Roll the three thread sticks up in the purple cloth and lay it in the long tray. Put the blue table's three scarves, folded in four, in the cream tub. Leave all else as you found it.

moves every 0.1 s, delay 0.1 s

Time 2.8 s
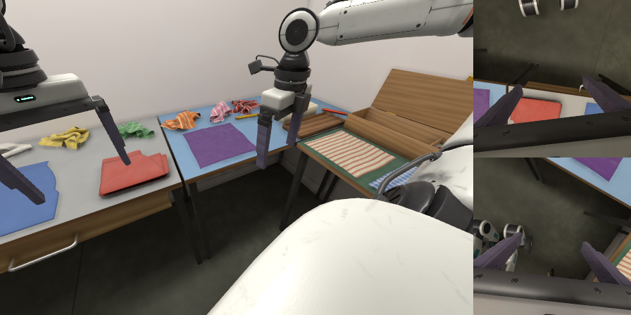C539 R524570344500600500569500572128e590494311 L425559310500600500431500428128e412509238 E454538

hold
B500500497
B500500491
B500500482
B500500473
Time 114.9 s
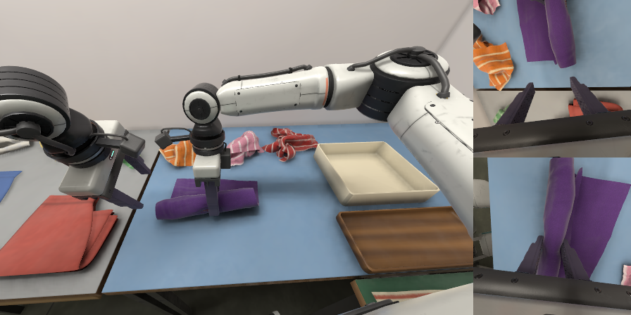C542 R482599314501598482495518598038e555524318 L439584316498594534505534406076e387495247 E485542

R500498499492500499500 L503500496504500500500
R500498499492500500500 L502500496505500501500
R500498499492500500500e497502500 L502501496505500501500
R500498500492500500506 L503501496504500500500
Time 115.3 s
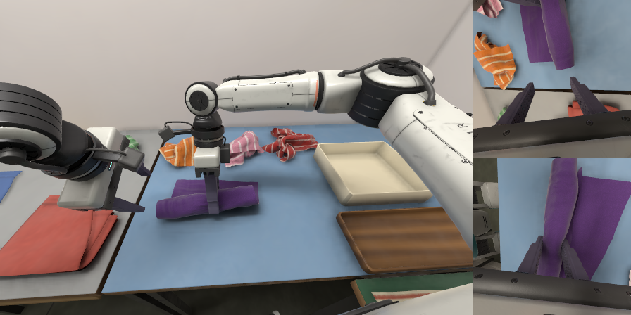C542 R482598313502595469495531595037e554526319 L440584314497591540504541409076e386494245 E485542

R500497500493500499500 L503500496504500500500
R500498499493500499500 L503500496505500500500e495505499
R500497499492500500506 L503500496505500500500e493508500
R500498500492500500500 L502500496505500500500
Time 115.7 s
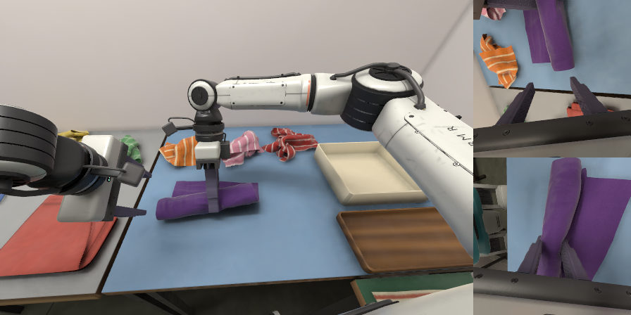C542 R482597313503591459496541591037e552528319 L441584313497589546504546411076e385495244 E485542

R500498500492500500500 L502500496505500500500
R500497499492500500500 L502500496505500501500
R500497499492500499500 L503501496504500501500
R500497500492500499500 L503501496504500500500
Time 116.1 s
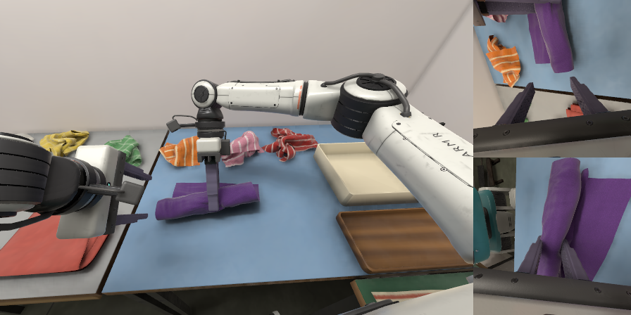C542 R482596313503585447496553584036e548533319 L442584311496584554504554416076e384496244 E485542

R500498500492500500506 L503500496505500500500
R500497499492500500500 L503500496505500500500
R500497500492500500500 L503500496505500500500
R500498500493500500500 L502500497504500500500
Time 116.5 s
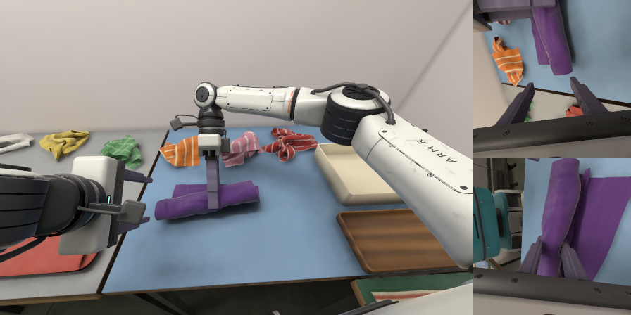C542 R482595313504577436496564577036e544537319 L444585309496580560504560420076e384497245 E485542

R500498500494500499500 L502500499503500500500
R500498500495500499500
R500499500497500500500
R500499500
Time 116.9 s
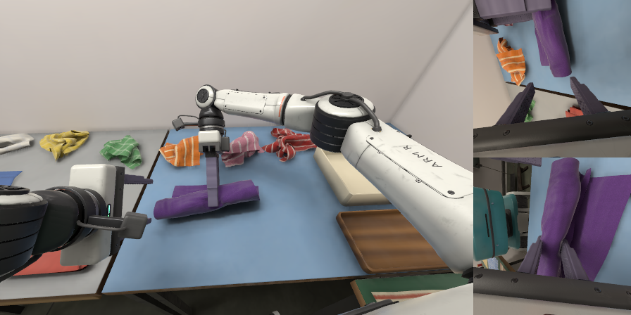C542 R482594313505571430497570571036e541539318 L444585308496578563504563422076e384497245 E485542

hold
hold
hold
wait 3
L504500499
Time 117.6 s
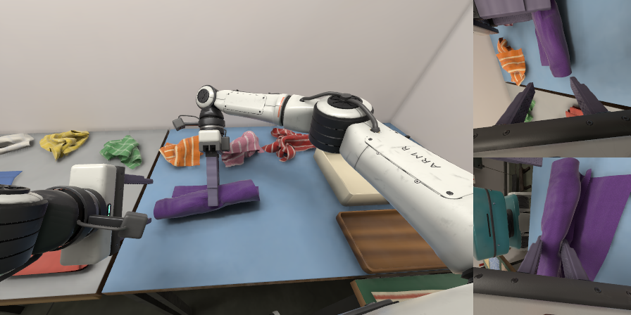C542 R482594313505571430497570571036e541539318 L444585309496578563504563422076e384497245 E485542

L509501499
L514501498501500501500
L517501498e518493517
L521501498e522493518
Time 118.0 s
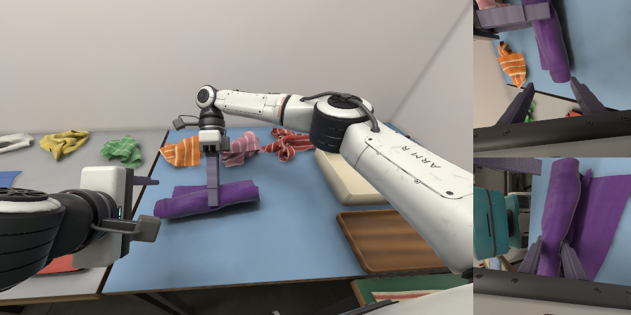C542 R482594313505571430497570571036e541539318 L450585308495577563503564423076e390495251 E485542

L524501498501501500500e524494520
L525502498
L526502499
L525502501
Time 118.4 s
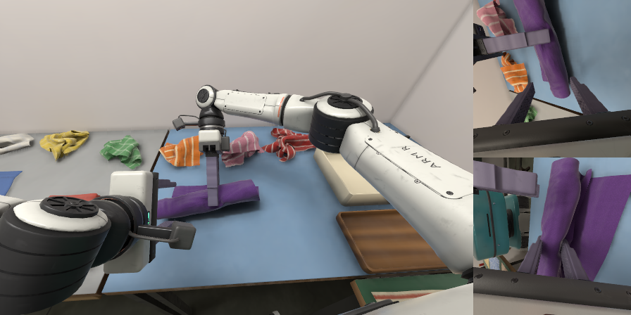C542 R482594313505571430497570571036e541539318 L460586307496577564503564423076e398494258 E485542

L524503503
L522506505
L518508508e522504514
L511512511e515506511
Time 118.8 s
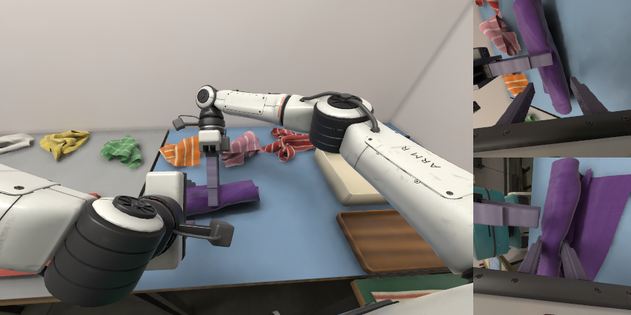C542 R482594313505571430497570571036e541539318 L470588309496577564503564423076e409495266 E485542

L505516513
R500500500499500500500 L501517514
L500514513
L500510509
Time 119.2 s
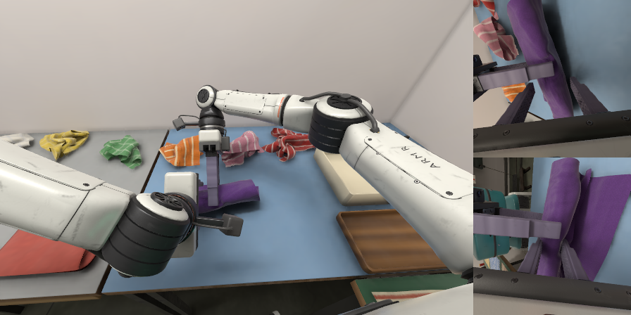C542 R482594313505570429497571570036e541539318 L472594315496577564503564423076e413498271 E485542

R500499500 L500508506
hold
hold
hold
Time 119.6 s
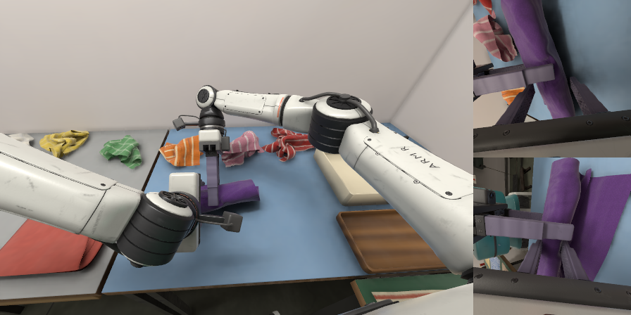C542 R482594313505570429497571570036e540539318 L472597317496577564503564423076e414501273 E485542

hold
L500500500500500500497
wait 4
L500500500500500500497
hold
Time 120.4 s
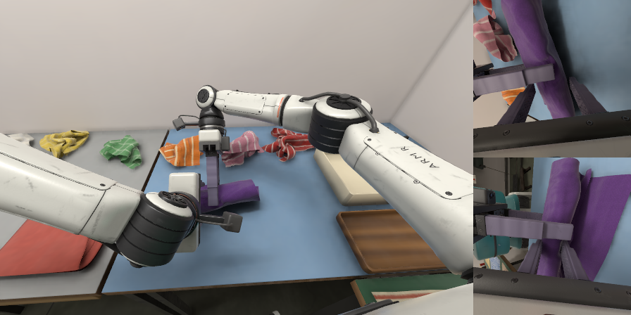C542 R482594313505570429497571570036e540539318 L472597317496577564503564423070e414501273 E485542

L500500500500500500497
hold
L500500500500500500497
hold
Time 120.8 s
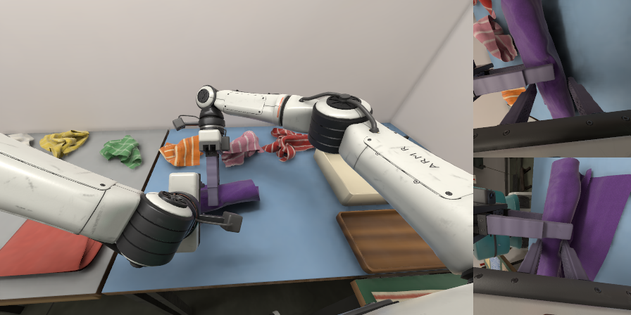C542 R482594313505570429497571570036e540539318 L472597317496577564503564423067e414501273 E485542

L500500500500500500497
hold
L500500500500500500497
hold
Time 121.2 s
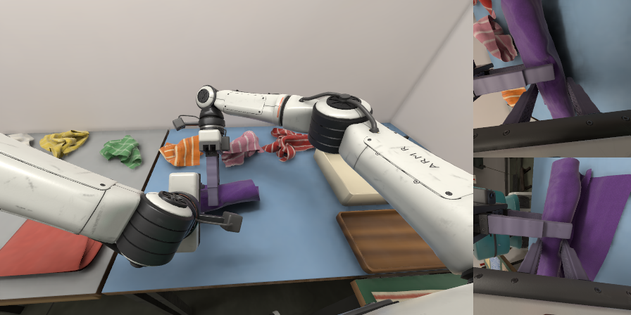C542 R482594313505570429497571570036e540539318 L472597317496577564503564423058e414501273 E485542

L500500500500500500497
hold
L500500500500500500497
hold
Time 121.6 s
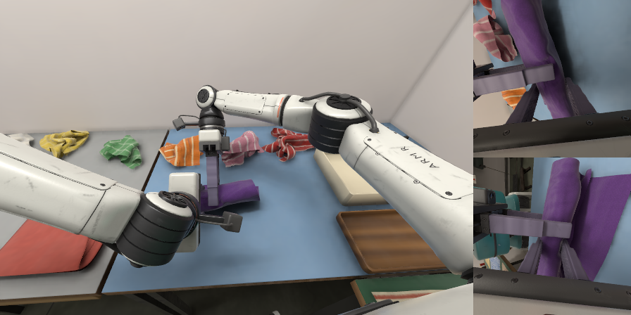C542 R482594313505570429497571570036e540539318 L472597317496577564503564423052e414501273 E485542

L500500500500500500497
hold
L500500500500500500497
hold
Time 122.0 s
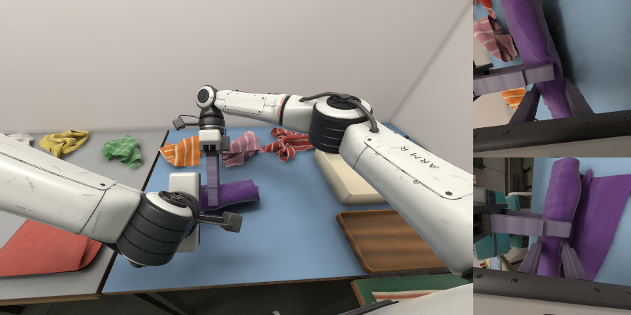C542 R482594313505570429497571570036e540539318 L472597317496577564503564423049e414501273 E485542

L500500500501500500497
hold
L500500499500500500497
hold
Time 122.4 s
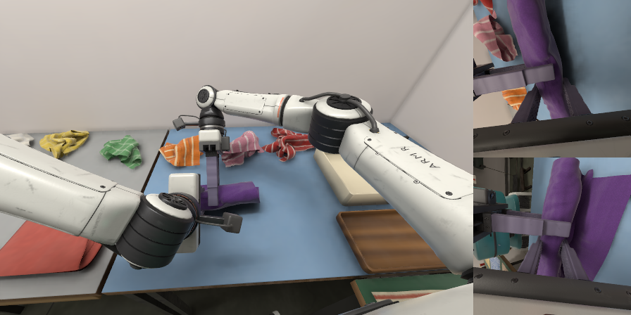C542 R482594313505570429497571570036e541539318 L472597317496576565503565424043e414502273 E485542

hold
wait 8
R500500500500500500518 L500500499499500501495
hold
L500500500500501500500
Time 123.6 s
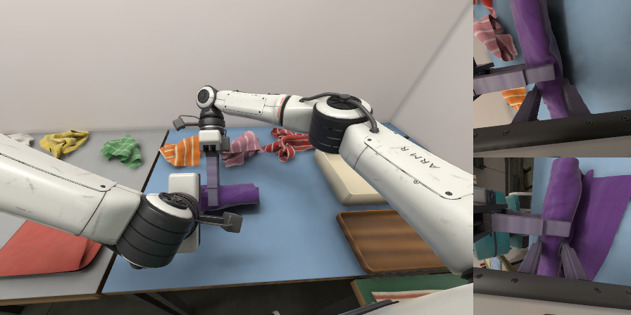C542 R482594313504570429497571570036e541539318 L472597317495576564503564424043e414502274 E485542

hold
hold
L500500500500500500495
hold
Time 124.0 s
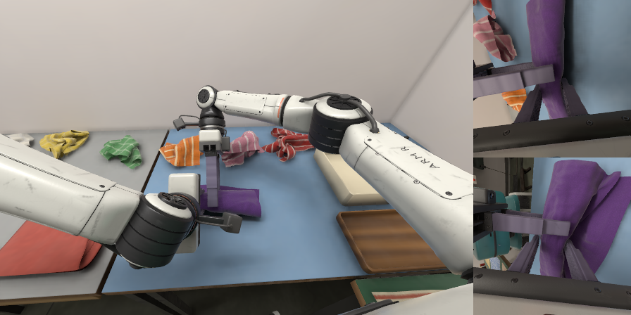C542 R482594313504570429497571570054e541539318 L472597317496577564503564423038e414502273 E485542

hold
hold
L500499501500500500495
hold
hold
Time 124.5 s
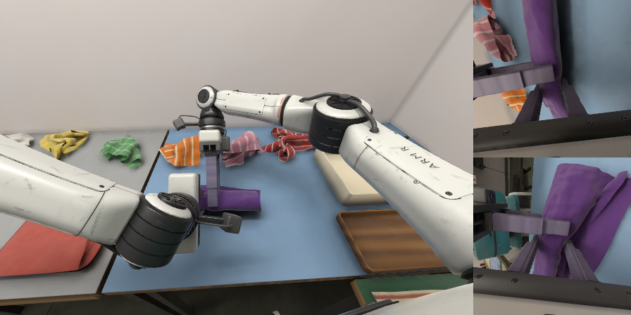C542 R482594313504570429497571570054e541539318 L472597317496577564503564423037e414502273 E485542

hold
hold
R500496503501499500500
R500493507
R501488511502500500500
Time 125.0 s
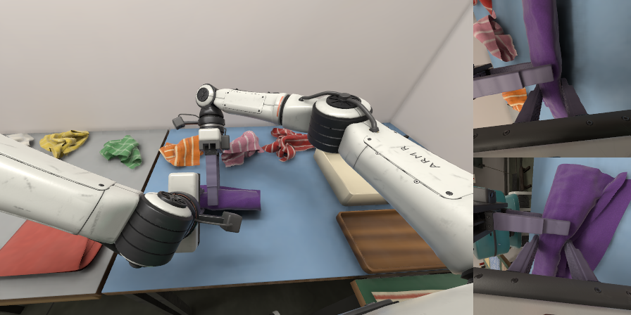C542 R482593314505571430497570571054e539538318 L472597317496576564503564424037e414501273 E485542

R503485514503500501500
R508484513504500501500
R514486511506500500500
R521488508508500500500e529481503
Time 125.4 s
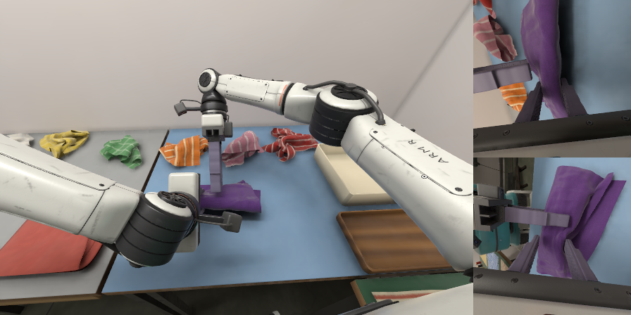C542 R486586320505576435496565576054e542533318 L472597317496577564503564423037e414502273 E485542

R525489505509500500500e536480502
R527491504510500500500e538482500
R527492503510500501500
R524493502509500501500
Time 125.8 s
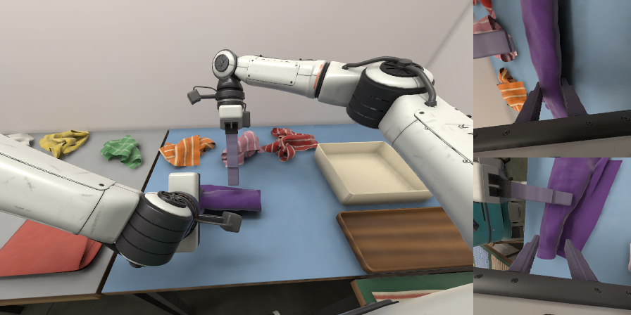C542 R498582322504585447496553585054e559525318 L472597317496577564503564423037e414502273 E485542

R521495501510500500500
R519497500510500500500
R519497500510500501500
R518497501510500501500
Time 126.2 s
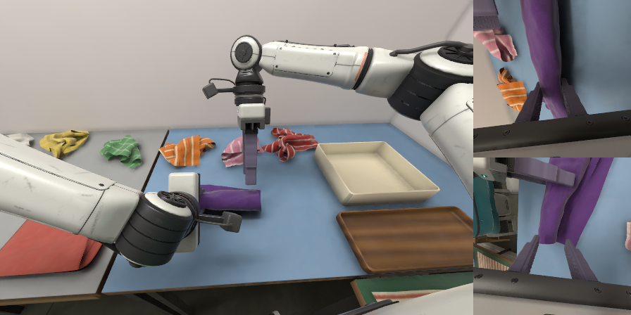C542 R507580322502592461495539592054e573521316 L472597317496577564503564423037e414501273 E485542

R518497501510500500500
R518497500510500500500
R518497500510500500500e522491490
R517497500509500500500
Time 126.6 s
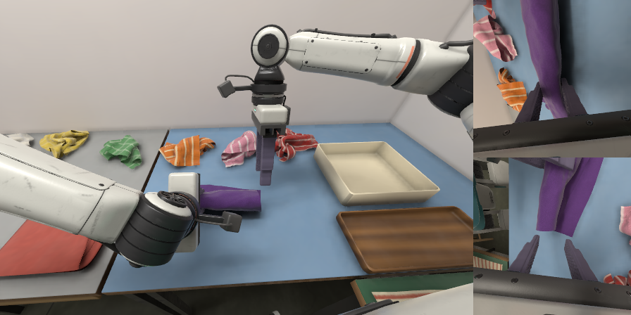C542 R515579322502597477495523597054e584518312 L472597317496577564503564423037e413502273 E485542

R514497500507500501500
R511498500505499500500
R507499500504500500500
R503499500
